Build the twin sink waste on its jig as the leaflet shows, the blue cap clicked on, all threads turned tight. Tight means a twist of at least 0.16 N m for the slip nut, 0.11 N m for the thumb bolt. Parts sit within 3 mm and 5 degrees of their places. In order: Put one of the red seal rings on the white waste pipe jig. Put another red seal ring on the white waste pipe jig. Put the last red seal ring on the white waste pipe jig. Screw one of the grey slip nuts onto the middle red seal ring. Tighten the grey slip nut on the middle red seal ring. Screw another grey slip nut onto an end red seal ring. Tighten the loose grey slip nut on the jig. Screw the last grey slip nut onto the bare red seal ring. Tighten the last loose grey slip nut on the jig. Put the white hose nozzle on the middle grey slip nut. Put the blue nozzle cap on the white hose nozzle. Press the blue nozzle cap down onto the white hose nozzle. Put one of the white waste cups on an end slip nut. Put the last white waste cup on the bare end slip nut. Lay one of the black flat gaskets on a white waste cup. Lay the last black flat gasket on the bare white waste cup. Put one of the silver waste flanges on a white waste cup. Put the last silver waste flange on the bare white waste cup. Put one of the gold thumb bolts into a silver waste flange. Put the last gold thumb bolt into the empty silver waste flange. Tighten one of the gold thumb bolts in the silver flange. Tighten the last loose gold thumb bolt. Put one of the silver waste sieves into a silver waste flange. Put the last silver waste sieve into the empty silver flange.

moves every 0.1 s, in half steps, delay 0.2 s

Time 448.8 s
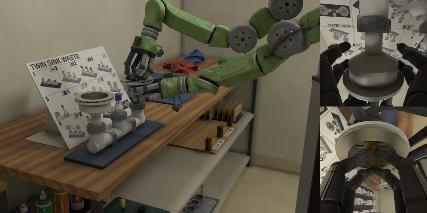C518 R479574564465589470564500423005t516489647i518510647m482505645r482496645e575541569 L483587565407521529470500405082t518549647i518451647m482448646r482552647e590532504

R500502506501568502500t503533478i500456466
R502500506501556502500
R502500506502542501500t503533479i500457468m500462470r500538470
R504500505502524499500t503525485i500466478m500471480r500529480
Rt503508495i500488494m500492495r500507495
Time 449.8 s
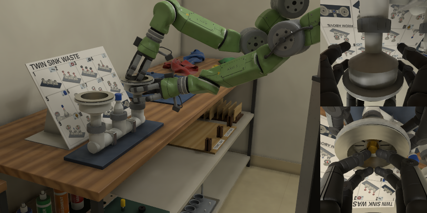C518 R478574566453588497508500400013t518485646i518514646m482513646r482487646e581543566 L483587565406521529471499404082t518549647i518451647m482448646r482552647e590532504

Rt500501500r500497501
R503494497i500505501
R503488497500496500500m500502501r500496501
R503484497500476500500m500501500r500498500
R503486497500454500500t500502500i500499500m500498500r500502500
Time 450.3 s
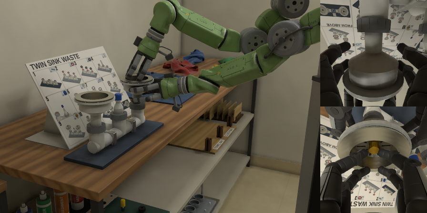C518 R478574566453588497508501400017t518483647i518517646m482516647r482484647e580543566 L483587565406521528471500404082t518549647i518451647m482448646r482552647e590532504

R503492495500444500500t500505498i500492497m500492497r500508497
R503498495500440500500t500511495i500481493m500483493r500518493
R505500494500430500500t500500501i500499500m500499500r500501500
R505498496500424500500t500496502i500503502m500505502r500495502
R505500496500438500500
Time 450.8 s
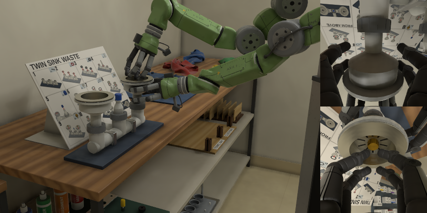C518 R478572564460589476551500414001t518491644i518508643m482507643r482493643e575541569 L483587565406521528471500404082t518549647i518451647m482448646r482552647e590532504

R503502497500460500500
R503500497501480502500m500502501
hold
R504498499500500500500
hold
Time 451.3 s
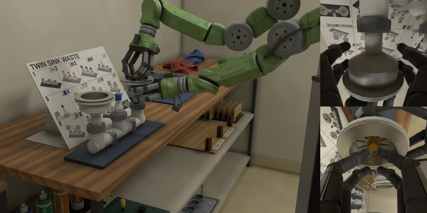C518 R479572563472588462581500442013t518485647i518514646m482514646r482486646e569538571 L483587565406521528471500404082t518549647i518451647m482448646r482552647e590532504

hold
R504506501
R504510501
R504510499
R501506498t500503500i500498500m500497500r500502500
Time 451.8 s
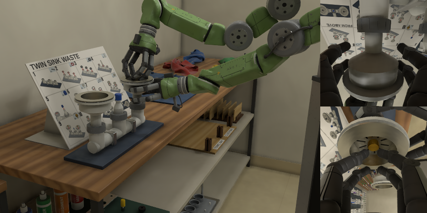C518 R479573563472588462581500441013t518485647i518514646m482515647r482486646e570539572 L483587565406521528471500404082t518549647i518451647m482448646r482552647e590532504

Rt500505500i500496500m500495500r500504500
Rt500505500
Rt500499500i500496500m500495500r500504500
Rt500499500i500495500m500495500r500504501
Rm500495500r500504501
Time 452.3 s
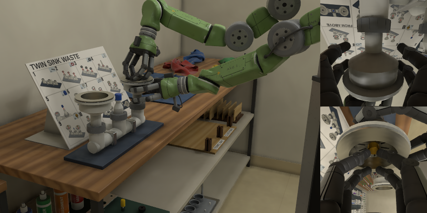C518 R479574563472588462581500441009t518489647i518513647m482510647r482489646e570539572 L483587565406521528471500404082t518549647i518451647m482448646r482552647e590532504

Ri500494500m500496500r500505500
Ri500494500
R502504499i500493499
Rt500508497i500489495m500490495r500511495
Rt500520490i500472484m500473483r500527483
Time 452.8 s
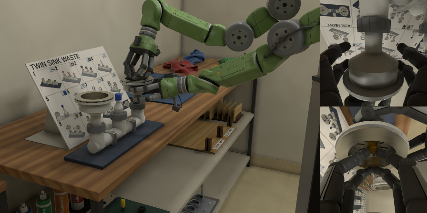C518 R479574563473588462581500441008t518487647i518511648m482506647r482493647e570539572 L483587565406521528471500404082t518549647i518451647m482448646r482552647e590531504

Rt500529482i500459470m500460469r500540469
Rt500531480i500455465m500457465r500543465
R500504500500506500500m500458466r500542466
R500504500500516500500
R500504500501528502500
R498502501501542502500
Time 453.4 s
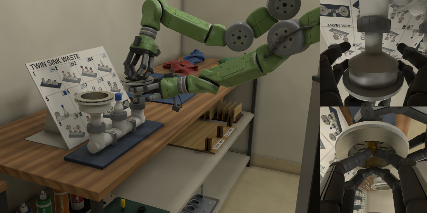C518 R479574563472588463579499439005t518489646i518510647m482504646r482495646e570539571 L483587565406521528471500404082t518549647i518451647m482448646r482552647e590531504

R497502503501556502500
R497502503502566501500
R497502505502570501500
R497506503501568504500t502525485i500460471m500461471r500539471
R495506506501556504500t501514492i500467478m500466476r500535476
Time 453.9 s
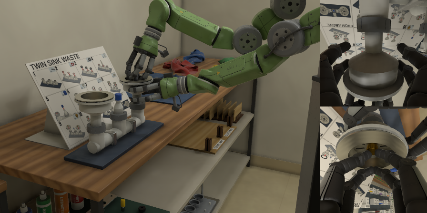C518 R479574564459589480543499410000t517498642i518507646m482504646r482495646e578542568 L483587565407521529470500405082t518549647i518451647m482448646r482552647e590531504

R495506506501540504500t501512493i500470481m500469479r500532479
R497504503503522503500t500506496i500478487m500478486r500523486
R497502503t500495502i500495497m500496496r500504496
R497498503t500488504i500508501m500510500r500490500
R499490502501496502500t500488504i500511502m500511501r500489501
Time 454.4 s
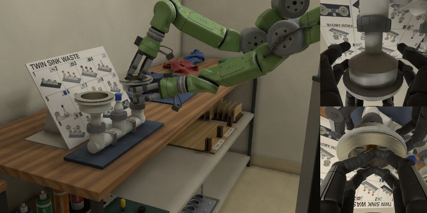C518 R479574565454589496508500400000t518496642i518506645m482505646r482495646e580543566 L483586565407521529471500404082t518549647i518451647m482448646r482552647e590531505

R500486500501476502500i500512502
R503486495501454502500t500499501i500504501m500503501r500497501
R505492494501442502500i500499500
R505496494500440500500
R503500495500430500500
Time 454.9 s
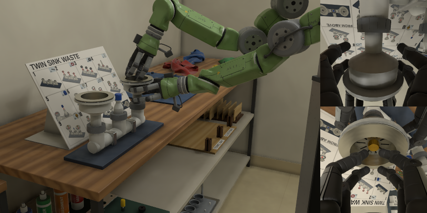C518 R478572565455588486530500405016t518485647i518517647m482515646r482485647e578542568 L483587565406521528471500404082t518549647i518451647m482448646r482552647e590532504

R503500497500424500500e459474516 Le498502501
R505500496500438500500
R505500496500460500500
R505500496500482500500
R504498499
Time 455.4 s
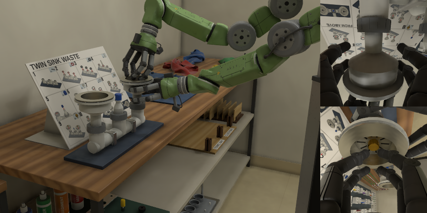C518 R479572564471588464578500438013t518486647i518515646m482514646r482485647e570537571 L483587565406521528471500404082t518549647i518451647m482448646r482552647e590532504

hold
hold
hold
hold
hold
R502498499
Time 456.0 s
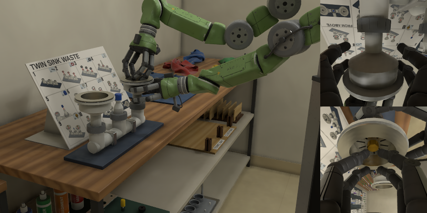C518 R479573564473588462581500441013t518486647i518515646m482514646r482485647e570537572 L483587565406521528471500404082t518549647i518451647m482448646r482552647e590532504

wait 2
R501492498501498502500 Lt500504500i500495500m500539495r500461495
R501486496t500497500i500502500m500503500r500498500 Lt500510500i500490500m500533499r500467498
R501480498t500492500i500508500m500508500r500492500 Lt500510500i500490500m500531500r500469499
R502478499m500508500 Lm500530500r500470499
R502478499 Lm500528500r500472500
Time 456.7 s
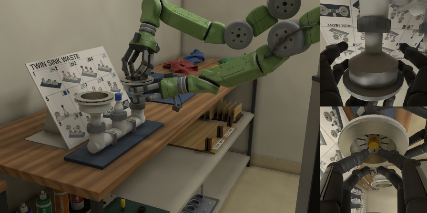C518 R479570563472588462581501442018t518483647i518517646m482517646r482483647e569537572 L483587565406521528471500404099t518558647i518443647m482448647r482552647e590532504

R501480498 L503498497m500527500r500473500
L513498494m500525500r500475500
R504496499 L529498491m500524500r500476499
L554498484m500522500r500478499
L577500477m500521499r500480499
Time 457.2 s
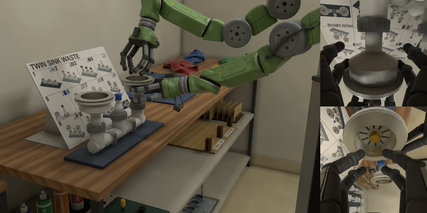C518 R479567563472588462581500442029t518478647i518523646m482522647r482477647e568536572 L485586565406521528471500404104t518560647i518440647m482448649r482552649e593532503

L592500472m500518499r500483499
L588496474m500504499r500499500
L563496481m500481500r500520500
L536500489m500476499r500523499
L515500495m500480498r500518498
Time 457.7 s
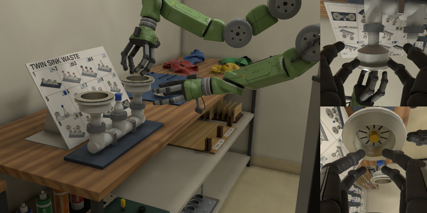C518 R479566563472588462581501442029t518478647i518523646m482522647r482477647e568536572 L504587559407521528471500404104t518560647i518440647m482464648r482537648e606533494

L506500498
Lm500495499r500504499
hold
hold
Lr500501500
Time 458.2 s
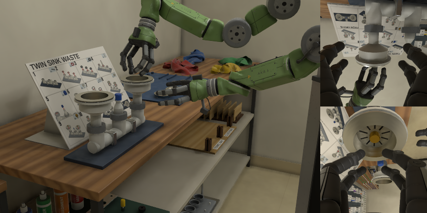C518 R479567563472588462581500442029t518478647i518523646m482522647r482477647e568536572 L507587558406521528471500404104t518560647i518440647m482440647r482559647e609533491

R503498497
R503498497
hold
hold
hold
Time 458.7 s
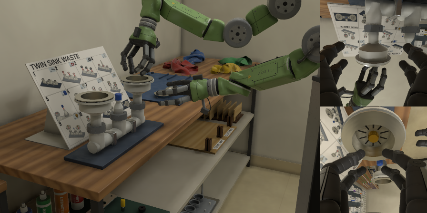C518 R479567563472588462581500442029t518478647i518523646m482522647r482477647e568536572 L507587558406521528471500404104t518560647i518440647m482440647r482560647e609533491

R505494515 L499496484500498500500
R508490533500504500500 L493494462500496500500
R512484561501512498500 L483490436500492500500
R515484585501520498500 L473486416501490498500
R517496597504528499500 L464484406501488498500
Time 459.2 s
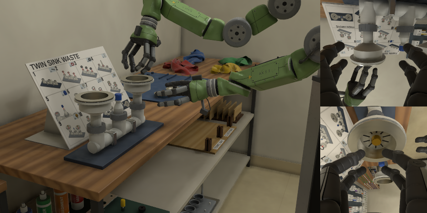C518 R480565571472589463579500438029t518478647i518523646m482522647r482477647e568535574 L505586550406521525474500403104t518560647i518440647m482440647r482560647e611533488

R517510599504534499500 L455484405500486500500
R519520599503536497500 L449482407500486500500
R519526597503536497500 L447482407499486498500
R517528593503536497500 L449482407499484498500
R519530590503538495500 L450484404500484500500
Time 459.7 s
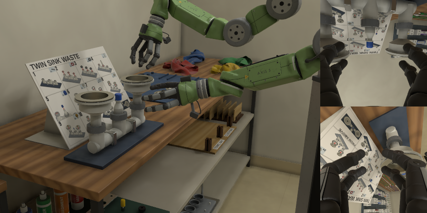C518 R485568598464590475557500418029t518478647i518523646m482522647r482477647e572536579 L492581525404523515485500401104t518560647i518440647m482440647r482560647e610530481

R520530588503538495500 L454482403500486500500
R521530585503536497500 L460482401500486500500
R522528581503536497500 L466482400499486498500
R522528579503538495500 L472484398499486498500
R521526577503538495500 L477482396500486500500
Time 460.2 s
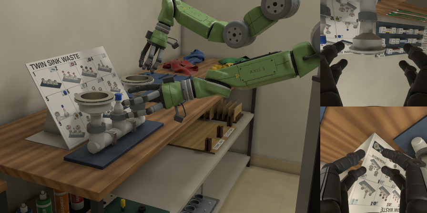C518 R489577622461592489526499403029t518478647i518523646m482522647r482477647e573538583 L479577498403524502498500400104t518560647i518440647m482440647r482560647e606528478

R522528575503536495500 L481484395500486500500
R522526573503536497500 L487482393500486500500
R523524570501538498500 L493482392500486500500
R524524568501538496500 L499482392500486500500
R524522566501536496500 L501482393499486498500
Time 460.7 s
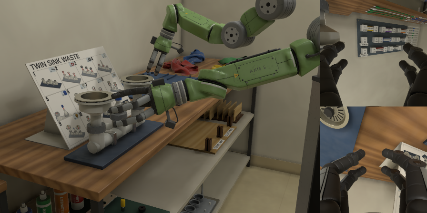C518 R495585643464593503491500400029t518478647i518523646m482522647r482477647e572539588 L473573470404525491510500400104t518560647i518440647m482440647r482560647e605526473

R525522562501536496500 L508482393501486498500
R524522560501538496500 L512484392500486500500
R526520559501538496500 L518484392500486500500
R525518557499536498500 L520482394500486500500
R525518555499536498500 L527482396500486500500
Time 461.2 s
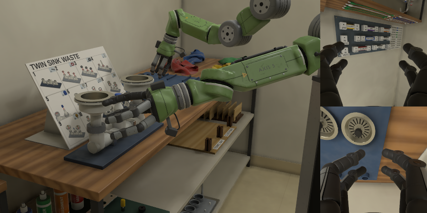C518 R501592661471595514457500410029t518478647i518523646m482522647r482477647e570538594 L475568440406526479521500402104t518560647i518440647m482440647r482560647e605524468

R526520553499536496500 L532482397500486500500
R528518550499536496500 L534482398500486500500
R527516548499536496500 L537482399500486500500
R526516544499536496500 L542482402500488500500
R530516543498538499500 L542482410500488500500
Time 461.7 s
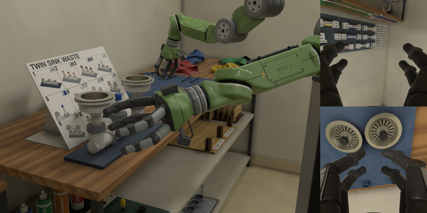C518 R508597676480596520430500429029t518478647i518523646m482522647r482477647e568536602 L483564412409526468533501406104t518560647i518440647m482440647r482560647e606524463

R532518545498536499500 L534486433498490501500
R534518544498532499500 L525492457498494501500
R532514538499520498500 L512496478500496500500
R525510528 L504498493
R515504514
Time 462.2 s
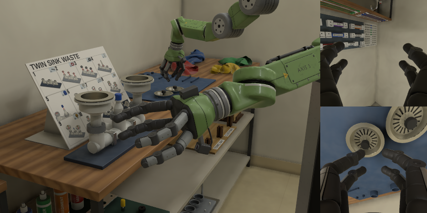C518 R516603688488597523412500453029t518478647i518523646m482522647r482477647e566533610 L490561396411526462539500408104t518560647i518440647m482440647r482560647e608524461

R507500502
hold
hold
hold
hold
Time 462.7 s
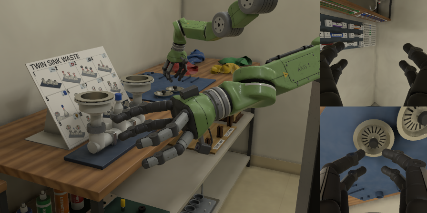C518 R518603690488597523412501453029t518478647i518523646m482522647r482477647e567532611 L490561396411526462540500408104t518560647i518440647m482440647r482560647e608524461

R500500500
L502500501
hold
hold
hold
R502514499
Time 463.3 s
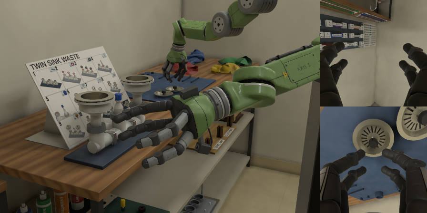C518 R518604690488597523412501453029t518478647i518523646m482522647r482477647e567532611 L490561397411526462540500408104t518560647i518440647m482440647r482560647e608524461

R502530499t500503500i500498500m500497500r500503500
R502536499t500505500i500492500m500492500r500508500
R502534499t500505500i500490500m500490500r500510500
R504520499t500505500i500495500m500495500r500505500
R504504499t500505500m500496500r500504500 L503500497
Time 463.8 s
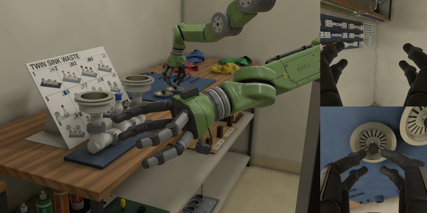C518 R518611690488597523412501453019t518482647i518517647m482516647r482483647e566532612 L490561397411526462540500408104t518560647i518440647m482440647r482560647e608524461

Rt500504498i500494498m500495498r500505498
Rt500507496i500487495m500489495r500511495
Rt500510495i500481492m500486493r500515493
Ri500483493r500511495
Rt500512496m500492497
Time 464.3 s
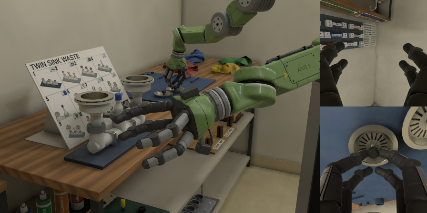C518 R518612690488597523412500453015t518484646i518515646m482506643r482494643e566532612 L490561396411526462540500408104t518560647i518440647m482440647r482560647e608524461

hold
R502494499
R501482496
R498468486
R492450465500496500500
R485438442500490500500
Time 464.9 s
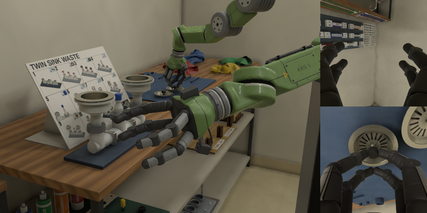C518 R518610690488597523412501453014t518484646i518515646m482506643r482494643e566533611 L490561397411526462540500408104t518560647i518440647m482440647r482560647e608524461

R479440423500484500500
R473448410498476501500
R472456406498472501500
R472458406498472501500
R472458406498472501500
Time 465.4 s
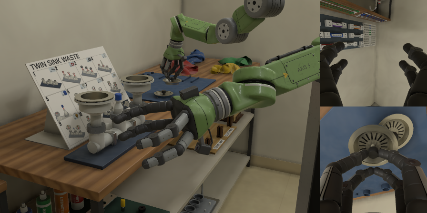C518 R513597674485596522418500443014t518484646i518515646m482506643r482494643e569537599 L490561396411526462540500408104t518560647i518440647m482440647r482560647e608524461

R472458406500472500500
R471460404499472498500
R474460406498470499500
R472458406498470501500
R471458404498472501500
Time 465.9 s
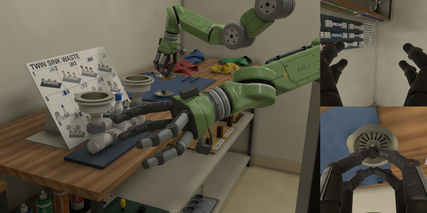C518 R503585646480596517437501422014t518484646i518515646m482506643r482494643e573540585 L490561396411526462540500408104t518560647i518440647m482440647r482560647e608524461

R472458406498472501500
R472458406498470501500
R472458406498470501500
R472458406499472498500
R472460406499472498500
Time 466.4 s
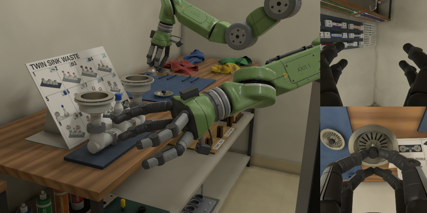C518 R496575623476596512458500409014t518484646i518515646m482506643r482494643e574539579 L490561396411526462540500408104t518560647i518440647m482440647r482560647e608524461

R470460407498472501500
R472462406498472501500
R471466404498472501500
R471474402498470501500
R471484402498472501500
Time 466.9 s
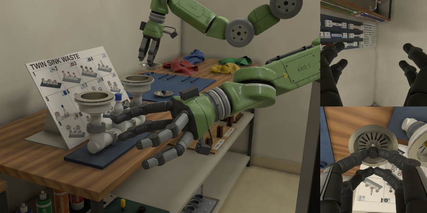C518 R487563595474597505485501401014t518484646i518515646m482506643r482494643e570534573 L490561396411526462540500408104t518560647i518440647m482440647r482560647e608524461

R469498405498476501500
R474510412500484500500
R480510433500492500500
R489506457498496501500
R496502480
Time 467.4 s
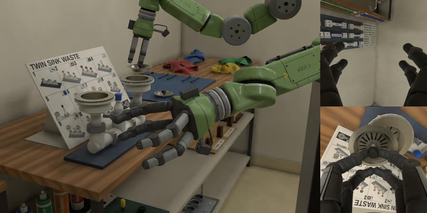C518 R478562569475597500506501400014t518484646i518515646m482506643r482494643e564533567 L490561396411526462540500408104t518560647i518440647m482440647r482560647e608524461

hold
hold
hold
hold
hold
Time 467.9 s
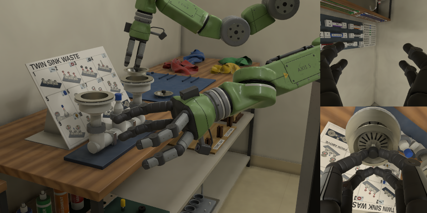C518 R477563566474597498507500400014t518484646i518515646m482506643r482494643e564534566 L490561396411526462540500408104t518560647i518440647m482440647r482560647e608524461

R502500501
hold
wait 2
R502506501
R502516501
R504522501
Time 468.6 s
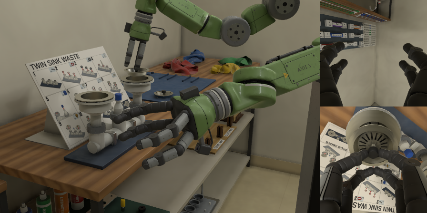C518 R477563566474597498507500400014t518484646i518515646m482506643r482494643e564534566 L490561396411526462540500408104t518560647i518440647m482440647r482560647e608524461

R504526501
R502522501
R502512499t500509497i500488496m500494498r500506498
R502504501t500503499i500496499m500498499r500502499
Rt500499500i500501500m500501500r500499500
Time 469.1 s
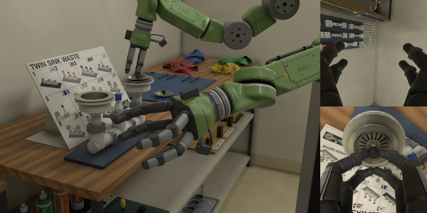C518 R477569566474597498507500400015t518484647i518515646m482506643r482494643e565536566 L490561396411526462540500408104t518560647i518440647m482440647r482560647e608524461

Rt500499500m500501500
Rt500498500i500501500m500502500r500498500
Rt500498500i500502500m500502500r500498500
Rt500495500i500506500m500508501r500492501
Ri500505500m500511502r500490502
Rt500498500i500503500m500510502r500490502
Rm500507502r500493502
